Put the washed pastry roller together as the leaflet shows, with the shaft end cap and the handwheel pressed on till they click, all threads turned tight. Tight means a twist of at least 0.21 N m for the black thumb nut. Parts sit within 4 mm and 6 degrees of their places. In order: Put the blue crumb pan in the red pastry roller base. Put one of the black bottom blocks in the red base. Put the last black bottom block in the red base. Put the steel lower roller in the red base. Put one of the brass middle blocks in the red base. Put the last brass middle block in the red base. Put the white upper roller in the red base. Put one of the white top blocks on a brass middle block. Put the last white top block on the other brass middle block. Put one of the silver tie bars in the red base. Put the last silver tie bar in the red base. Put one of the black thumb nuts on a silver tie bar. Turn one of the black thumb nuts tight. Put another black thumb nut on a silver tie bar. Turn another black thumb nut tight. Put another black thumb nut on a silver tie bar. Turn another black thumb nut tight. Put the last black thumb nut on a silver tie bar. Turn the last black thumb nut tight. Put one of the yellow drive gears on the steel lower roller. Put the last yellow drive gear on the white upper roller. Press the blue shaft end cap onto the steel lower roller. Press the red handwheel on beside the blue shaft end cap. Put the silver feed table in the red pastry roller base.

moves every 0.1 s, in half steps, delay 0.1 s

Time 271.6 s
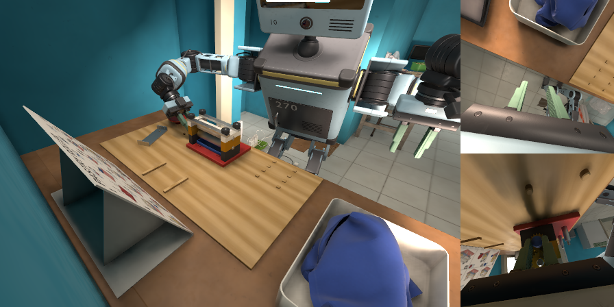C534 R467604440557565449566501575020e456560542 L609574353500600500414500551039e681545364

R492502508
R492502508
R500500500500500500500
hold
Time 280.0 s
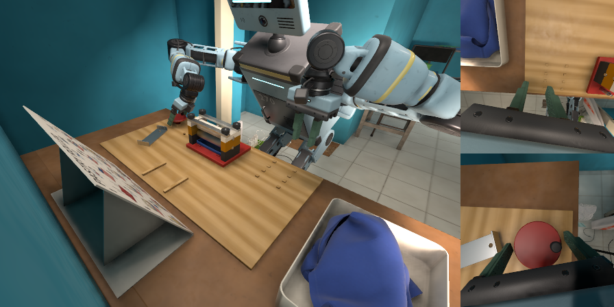C534 R442614482454586522542500591088e440548540 L551574365500600500437500578030e622545350

hold
R500498500
R500492500 L494500504500494500500
R501484498499500497500 L484500511500488500500
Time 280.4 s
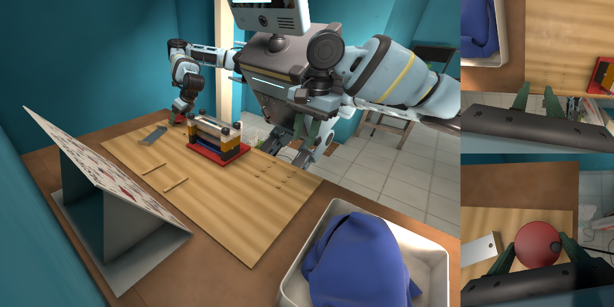C534 R442613482454586522542500591085e440548540 L550574366500600499436500577030e621545350

R504478491493502491500 L472502520500476500500
R509476484488504482500e505486518 L458504532500464500500
R512476477482506470500e506488527 L443504541500452500500
R514480467476506461500e506500531 L434504547500444500500
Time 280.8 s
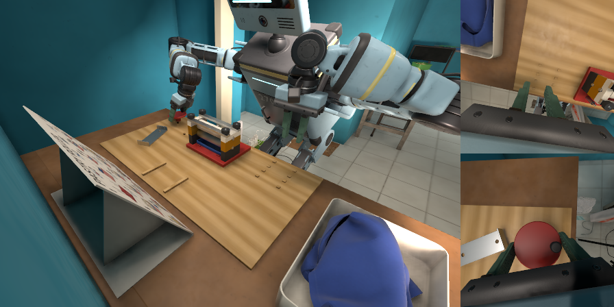C534 R443608479467593515545501589085e441546544 L541574372500600499418501557030e611541349

R519484460470508454500e506512537 L428504551500440500500
R521488457465508450500e505520535 L428504551500438500500
R523488453464508447500e504518530 L429504552500438500500
R523486453466510448500 L428506551499438502500
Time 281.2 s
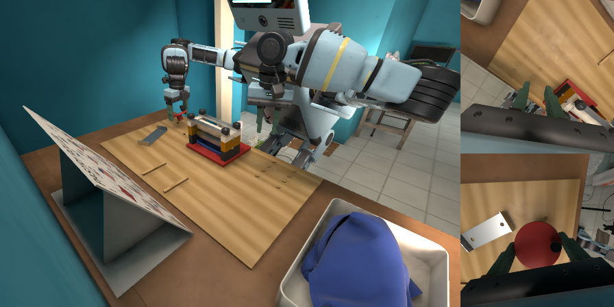C534 R447605471498600495550505586085e442548549 L527575382501600499402501520030e597537349

R522484455466510448500 L428506550499438502500e421472520
R520484454466510448500 L428506550500438500500e424474524
R520482454464510447500 L428506551500438500500e424474530
R520480454464508447500 L430508550499440502500
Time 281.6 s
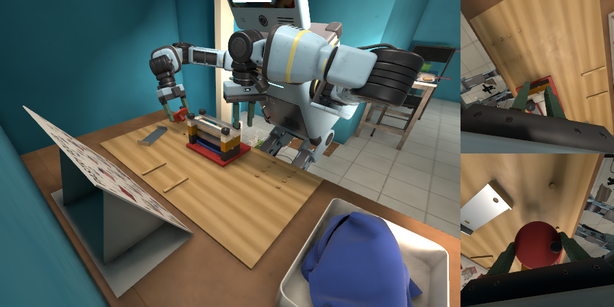C534 R453601460539585466559505580085e442555554 L509577395501600499406501467030e574529356

R519480456467508451500 L431506548499442502500
R521482457470508454500 L436510546501444503500
R520484463475508463500 L449514537501454503500
R518486469482506472500 L462514527499466502500
